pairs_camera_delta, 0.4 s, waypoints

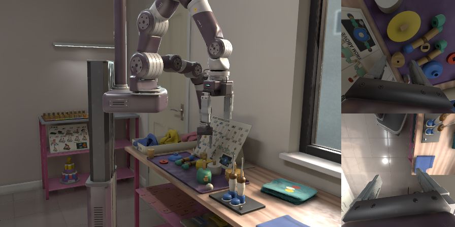R 155 12 1026, -1 99 15, 78 -8 62, 94. L 211 203 1912, -1 99 13, -100 -2 8, 63. Base. Camera 606, 1 -99 -15

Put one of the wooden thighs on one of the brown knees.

R: position x=+0 y=+0 z=+0 rotation rx=+0.1 ry=+0.0 rz=+0.0 | L: position x=-4 y=+12 z=+22 rotation rx=+1.0 ry=+0.1 rz=-0.1 | base forward=+0 left=+0 turn_left=+0.0
